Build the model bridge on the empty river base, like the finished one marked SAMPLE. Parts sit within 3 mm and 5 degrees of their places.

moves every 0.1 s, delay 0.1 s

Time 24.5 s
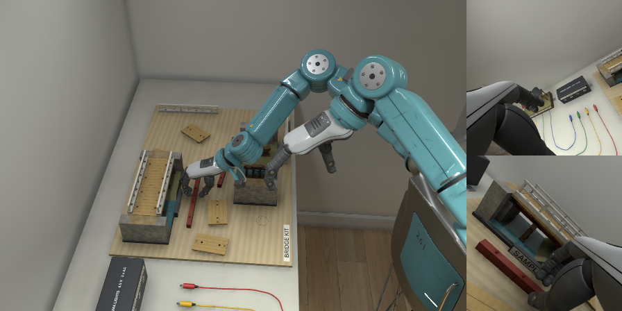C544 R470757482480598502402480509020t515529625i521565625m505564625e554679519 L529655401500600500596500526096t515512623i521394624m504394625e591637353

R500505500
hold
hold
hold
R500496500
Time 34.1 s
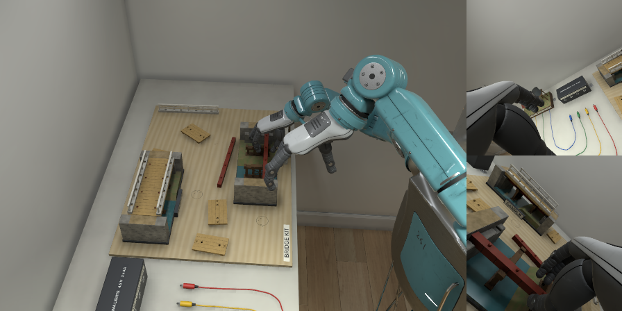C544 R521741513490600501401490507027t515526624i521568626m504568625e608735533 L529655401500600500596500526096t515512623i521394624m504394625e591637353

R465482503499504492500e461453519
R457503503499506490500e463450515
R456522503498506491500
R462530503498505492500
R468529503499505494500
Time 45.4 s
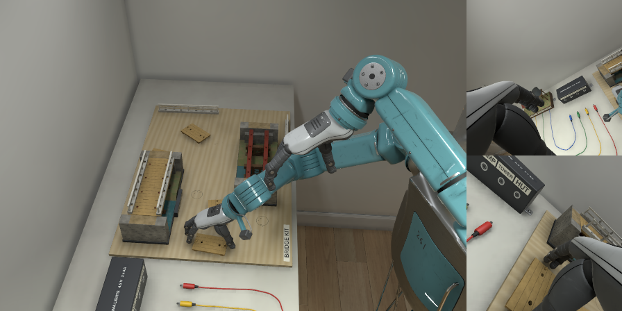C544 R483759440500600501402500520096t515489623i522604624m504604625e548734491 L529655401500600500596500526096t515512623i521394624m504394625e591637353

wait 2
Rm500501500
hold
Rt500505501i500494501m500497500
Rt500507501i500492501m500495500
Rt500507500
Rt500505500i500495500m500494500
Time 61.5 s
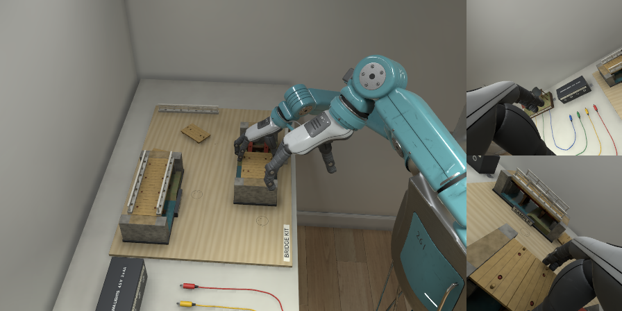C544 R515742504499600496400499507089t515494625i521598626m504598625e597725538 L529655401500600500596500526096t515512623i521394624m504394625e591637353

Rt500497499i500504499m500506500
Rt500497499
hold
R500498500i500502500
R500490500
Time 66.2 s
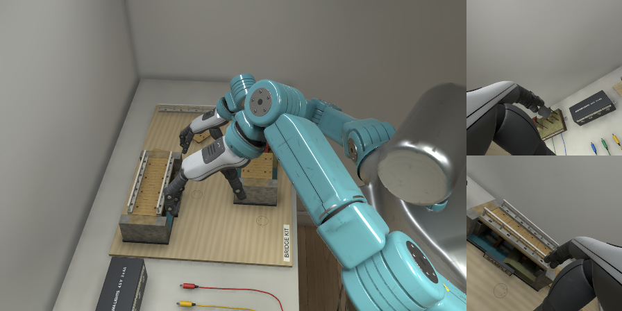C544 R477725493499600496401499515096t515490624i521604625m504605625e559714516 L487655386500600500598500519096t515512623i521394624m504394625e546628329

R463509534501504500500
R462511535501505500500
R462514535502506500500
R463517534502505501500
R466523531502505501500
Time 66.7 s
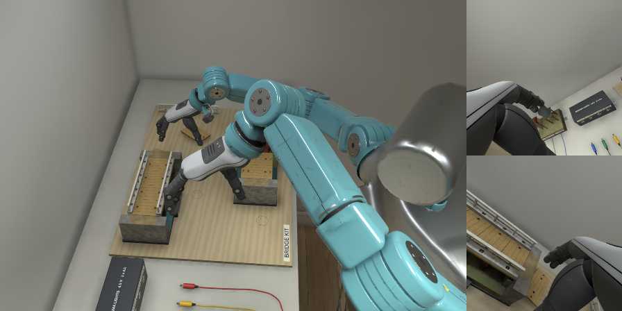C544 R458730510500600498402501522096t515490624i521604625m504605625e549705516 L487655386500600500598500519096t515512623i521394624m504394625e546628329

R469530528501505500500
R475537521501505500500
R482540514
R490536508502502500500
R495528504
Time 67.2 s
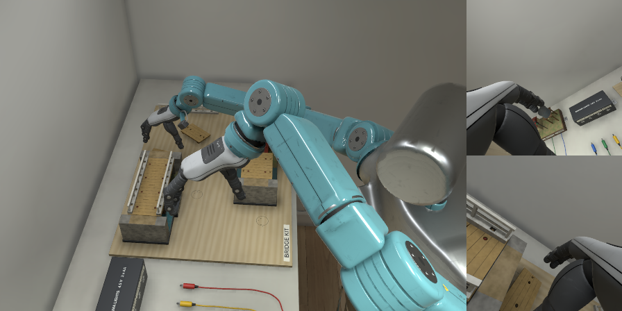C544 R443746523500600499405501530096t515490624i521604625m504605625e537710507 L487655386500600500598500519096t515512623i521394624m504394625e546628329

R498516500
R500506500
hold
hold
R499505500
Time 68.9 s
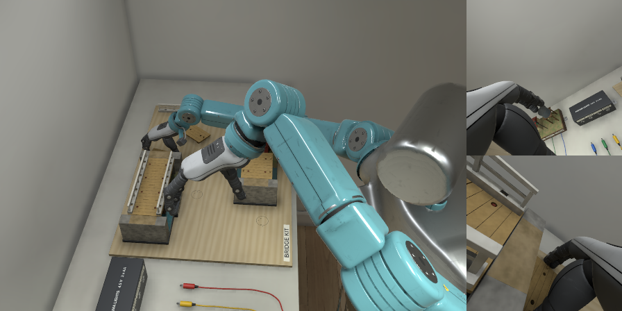C544 R442760524500600500405500531096t515491624i521603625m504604625e536715504 L487655386500600500598500519096t515512623i521394624m504394625e546628329

Rt500505500i500496500m500494500
Rt500499500i500501500m500494500
Rm500494500
Rt500504500i500499500m500500501
Rt500510501i500495500m500500501
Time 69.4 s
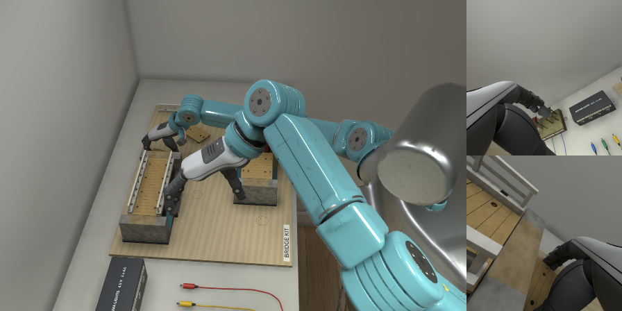C544 R442760524500600500405500531088t515495624i521599626m504596625e536715504 L487655386500600500598500519096t515512623i521394624m504394625e546628329

Rt500514501i500493501m500499500
R500501500499500500500i500493501m500496500
Rt500512501m500495500
R500500500500500500500
hold
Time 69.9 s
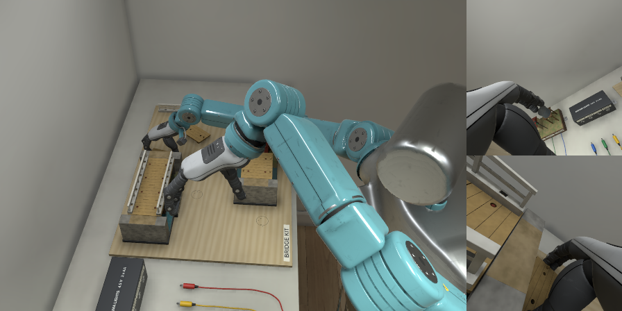C544 R442760524500600500405500531084t515499624i521597626m504597625e536715504 L487655386500600500598500519096t515512623i521394624m504394625e546628329

Ri500493501
hold
R500498500
R500488500
R500475500
R501460500
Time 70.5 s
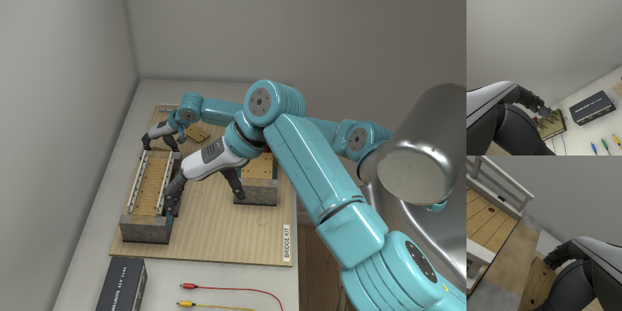C544 R442756524500600500405500531084t515499624i521597626m504597625e536714505 L487655386500600500598500519096t515512623i521394624m504394625e546628329

R503451500
R506446499
R511447499
R524457498
R536472497
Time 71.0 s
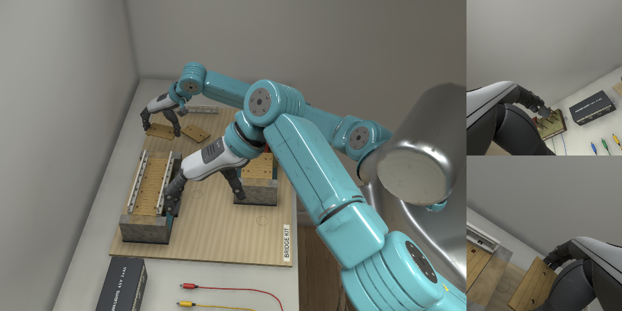C544 R446731524500600500405500531084t515499624i521597626m504597625e537706509 L487655386500600500598500519096t515512623i521394624m504394625e546628329

R540489496499498500500e539496520
R537500495499496500500e536506513
R537507495500495499500
R543509494500494499500
R551509495499494500500
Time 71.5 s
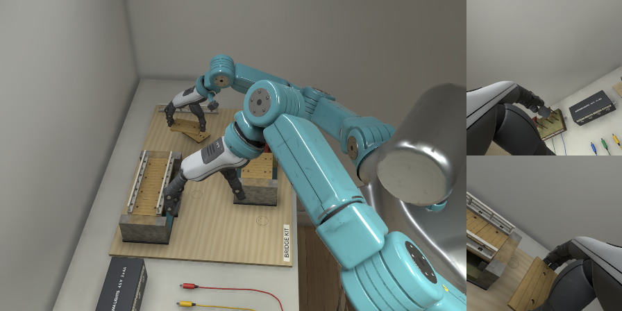C544 R466727521499600500403499525084t515499624i521597626m504597625e554706518 L487655386500600500598500519096t515512623i521394624m504394625e546628329

R557510496499494500500
R558511496500493499500
R557511495500493499500
R557511495500493499500
R555511495500494499500
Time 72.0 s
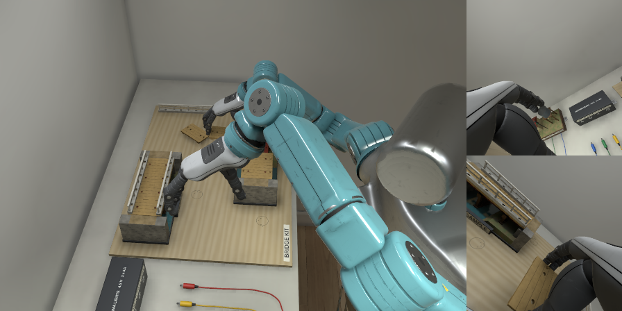C544 R492731519498600500401498514084t515499624i521597626m504597625e574725511 L487655386500600500598500519096t515512623i521394624m504394625e546628329

R552511495500496499500
R541513496
R529515498
R515511499
hold
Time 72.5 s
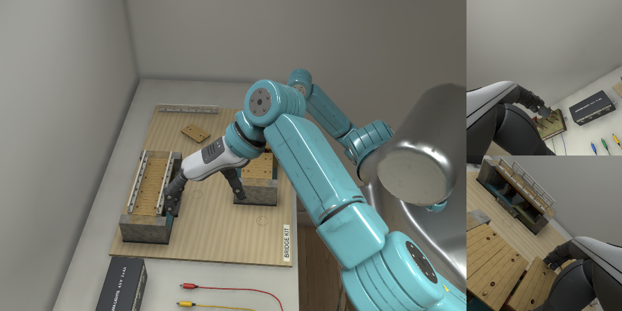C544 R516738517499600500400499508084t515499624i521597626m504597625e592735501 L487655386500600500598500519096t515512623i521394624m504394625e546628329

hold
hold
R500504500
R500507500501499500500
R500508500
R500506500
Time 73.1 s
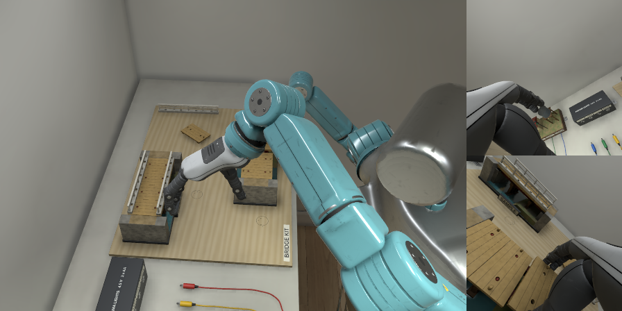C544 R516740517499600501400499508084t515499624i521597626m504597625e593736499 L487655386500600500598500519096t515512623i521394624m504394625e546628329

R500504500
R500503500
R500503500
R500503500
hold
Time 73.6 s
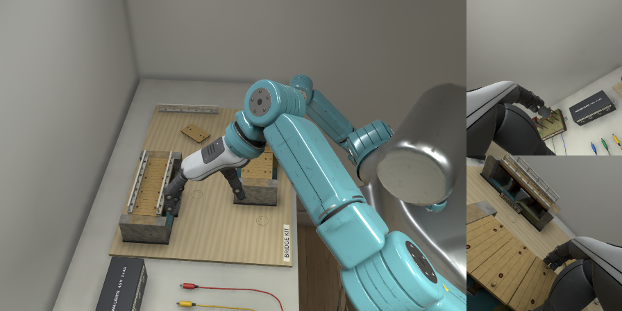C544 R516742517499600501400499507084t515499624i521597626m504597625e594737498 L487655386500600500598500519096t515512623i521394624m504394625e546628329

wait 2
Rt500506501i500496501m500498500
Rt501500500i500499500m500499500
R500499500t500499500i500501500m500501500
Rt500499500i500502500m500502500
Rt500498500i500503500m500503500
Rt500498500i500503500m500503500
Rt500493499i500505499m500506500
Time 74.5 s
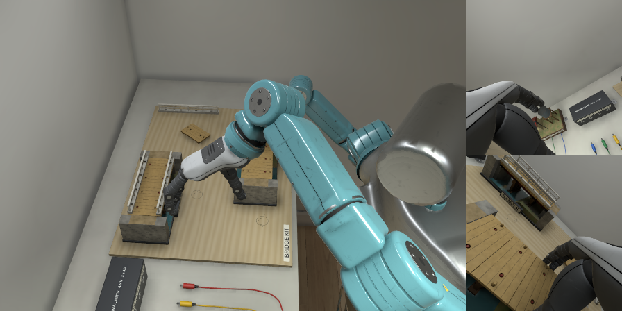C544 R516742517499600501400499508089t516496624i521600625m504599625e594737498 L487655386500600500598500519096t515512623i521394624m504394625e546628329

Ri500503499m500504500
hold
Rt500499500
hold
hold
R496488504
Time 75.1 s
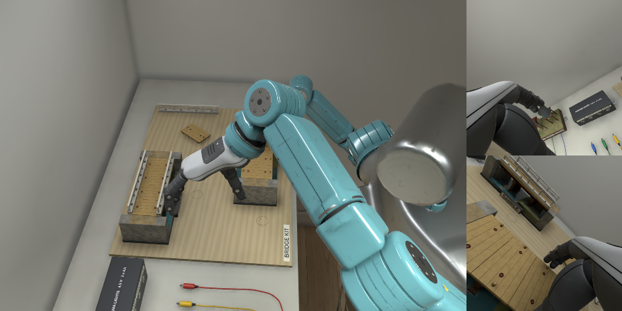C544 R516742517499600501400499507096t515489623i521604624m504604625e594737498 L487655386500600500598500519096t515512623i521394624m504394625e546628329

R489478509500501500500
R475480518500502500500
R464489526500504500500
R457499531500512500500
R456508532500520500500
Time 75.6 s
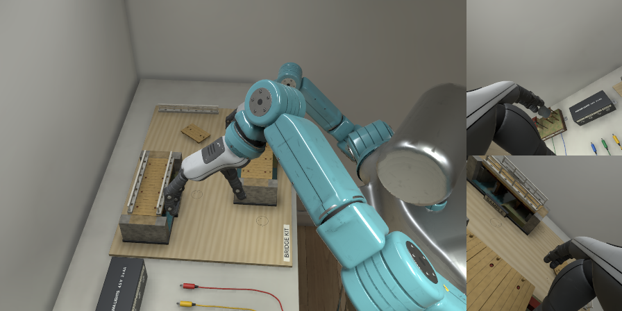C544 R507735524499600501401499510096t515489623i521604624m504604625e585731506 L487655386500600500598500519096t515512623i521394624m504394625e546628329

R456514531500524501500
R456516531501525501500
R456518531500526500500
R457520531500525501500
R459521529501520501500
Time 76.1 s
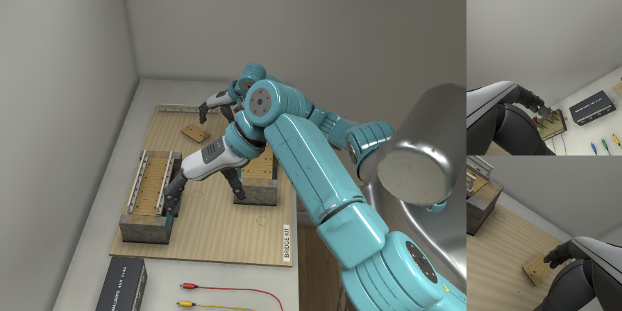C544 R484742540501600499413501550096t515489623i521604624m504604625e568723512 L487655386500600500598500519096t515512623i521394624m504394625e546628329

R463522527501514501500
R472521521501507501500
R481519513
R490512506
hold
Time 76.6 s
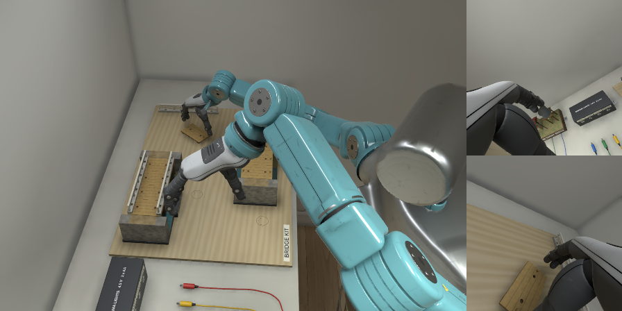C544 R467752552500600500426500567096t515489623i521604624m504604625e552717512 L487655386500600500598500519096t515512623i521394624m504394625e546628329

hold
hold
R499506500500501500500
R499512500
R500514500
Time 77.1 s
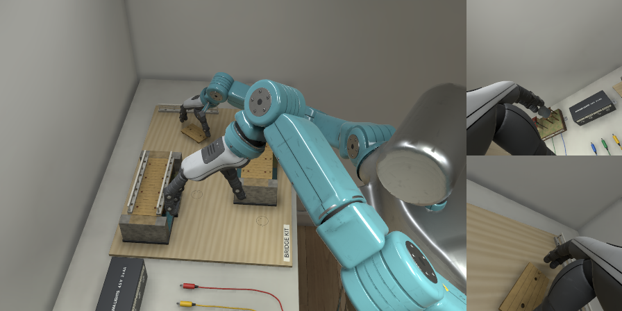C544 R466754553500600500426500567096t515489623i521604624m504604625e551718511 L487655386500600500598500519096t515512623i521394624m504394625e546628329

R500513499
R500509499
R500505500
R500502501
R500501500
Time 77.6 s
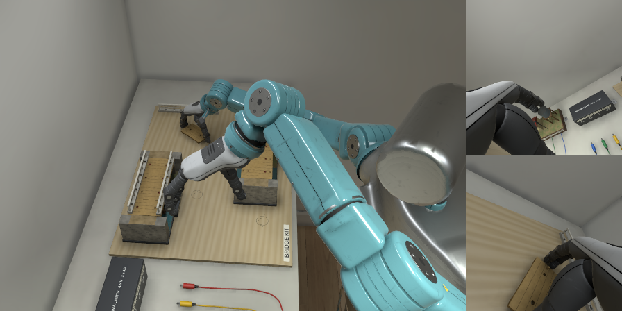C544 R466759553500600500426500568096t515489623i521604624m504604625e551720510 L487655386500600500598500519096t515512623i521394624m504394625e546628329

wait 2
Rt500506501i500494501m500497500
Rt500508501i500492501m500495500
Ri500493501m500495500
Rt500505500i500494500m500494500
Rt500499500i500499500m500494500
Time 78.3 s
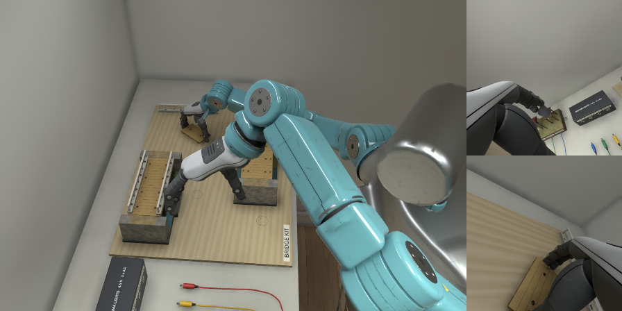C544 R466760553500600500426500568088t516496624i521597625m504602625e551720510 L487655386500600500598500519096t515512623i521394624m504394625e546628329

Rm500494500
Ri500501500m500494500
Rm500494500
Rm500499500
Rt500506501i500496501m500499501
Rt500510502i500493501m500498501
Rt500513502i500492501m500496501
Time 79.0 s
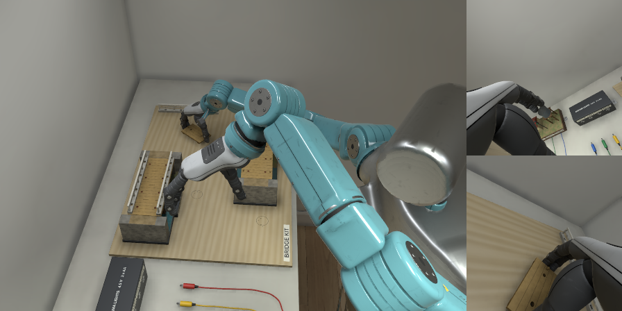C544 R466760553500600500426500568085t516495624i521595626m504595625e551720510 L487655386500600500598500519096t515512623i521394624m504394625e546628329

hold
hold
R501489500m500496500
R504475498500498500500t500511501
R512462494500494500500
R522458490500489500500
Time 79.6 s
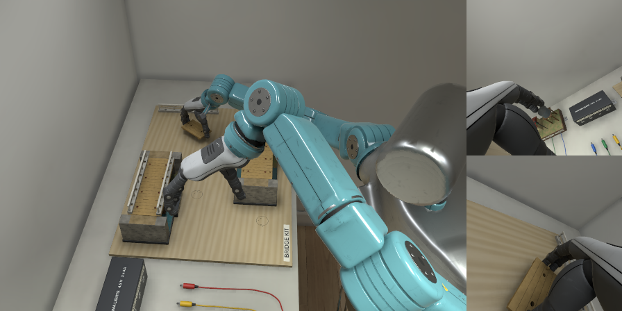C544 R467753552500600500425499566084t516496625i521595626m504595625e552718511 L487655386500600500598500519096t515512623i521394624m504394625e546628329

R533461485499484500500
R541468481499481500500
R547477479500479500500
R551483478500479499500
R553488477500479499500
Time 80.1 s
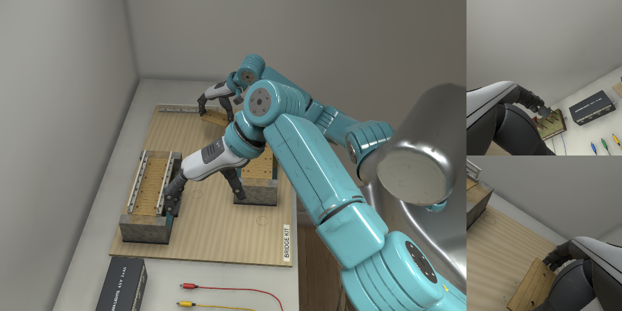C544 R487736543498600500408498540084t516496625i521595626m504595625e568720514 L487655386500600500598500519096t515512623i521394624m504394625e546628329

R552492477500480499500
R551498478499482499500
R547504479499486499500
R535512484499491500500
R522517490
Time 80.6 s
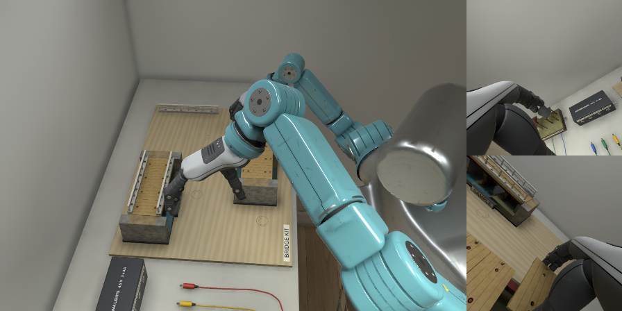C544 R511734533499600501401499512084t516496625i521595626m504595625e585730507 L487655386500600500598500519096t515512623i521394624m504394625e546628329

R510513496
R503505499500500499500
hold
hold
R500503499
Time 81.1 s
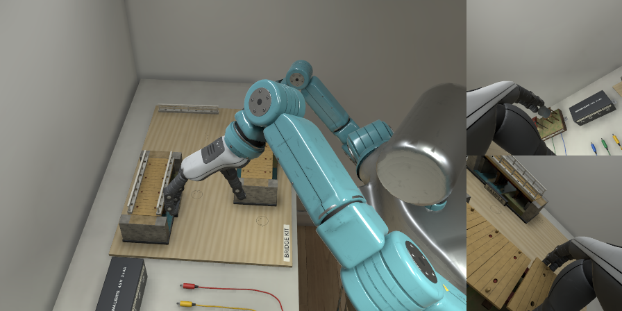C544 R517738531499600500400499508084t516496625i521595626m504595625e590734503 L487655386500600500598500519096t515512623i521394624m504394625e546628329

R500507499501500500500
R500507500
R500506500
R500504500
R500504500
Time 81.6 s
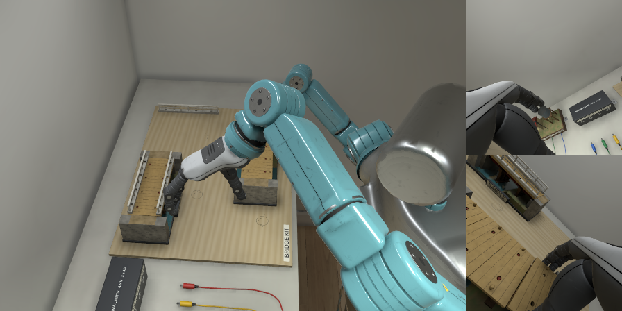C544 R517741530499600501400499508084t516496625i521595626m504595625e591735501 L487655386500600500598500519096t515512623i521394624m504394625e546628329

R500503500
R500503500
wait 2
Rt500508502i499495501m500497500
Rt500503500i500498500m500499500
Rt500499500i500501500m500501500
Rt500499500m500501500
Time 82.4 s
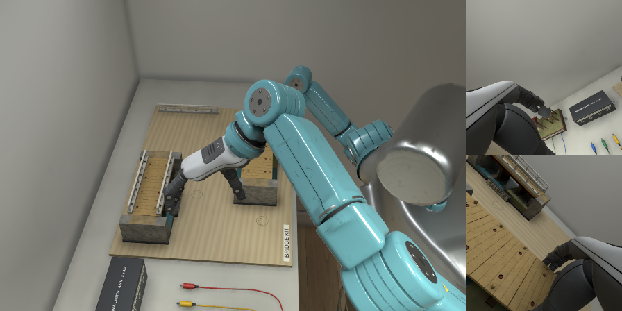C544 R517743530499600501400499508085t515495624i521595626m504596625e591735501 L487655386500600500598500519096t515512623i521394624m504394625e546628329

Rt500498500i500502500m500502500
Rt500498500i500503500m500503500
Rt500495499i500503500m500507500
Rt500497499i500503500m500507500
Ri500504500
Ri500504499
hold
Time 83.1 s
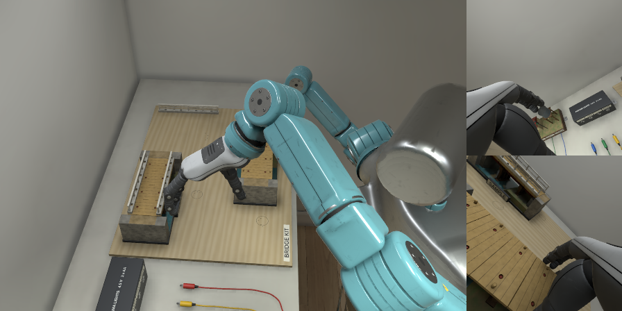C544 R517743530499600501400499508096t515490624i521601625m504604625e591735501 L487655386500600500598500519096t515512623i521394624m504394625e546628329

hold
Ri500501500
hold
hold
hold
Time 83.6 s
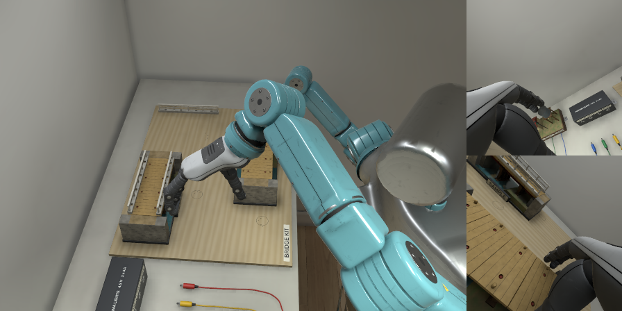C544 R517743530499600501400499508096t515490623i521605625m504604625e591735501 L487655386500600500598500519096t515512623i521394624m504394625e546628329

hold
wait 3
R501494501t500509501i500494501m500495500
R502488501t500515501i500489501m500489500
R504483502t500515501i500488500m500488500
R507481504500500501500t500512500i500490499m500488500
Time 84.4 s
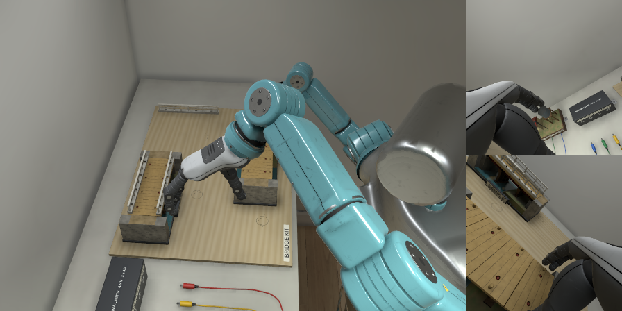C544 R517739531499600501400499508080t515501625i521595626m504597625e591734502 L487655386500600500598500519096t515512623i521394624m504394625e546628329

R511479507500500502500t500512500i500490500m500488500
R515479509500500503500t500513500i500488500m500488500e509489507
R518480511500500503500t500512500i500488500m500488500e515487507
R519480512501500503500t500510500i500489500m500488500e514489505
R520481512500500504500t500509500i500488500m500488500e516489503
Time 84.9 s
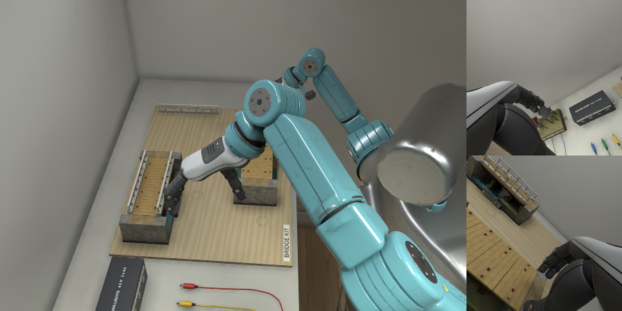C544 R524728535494600501401494508044t515519625i521577625m504578625e594729505 L487655386500600500598500519096t515512623i521394624m504394625e546628329

R521483512500501504500t500509500i500488500m500488500e517489502
R523488514500501504500t500501499i500497499m500499499
R523493514500500504500t501511497i500492498m500496498
R522504513500500504500t500503500i500496500m500496500
R519515512501501504500i500497501m500497501
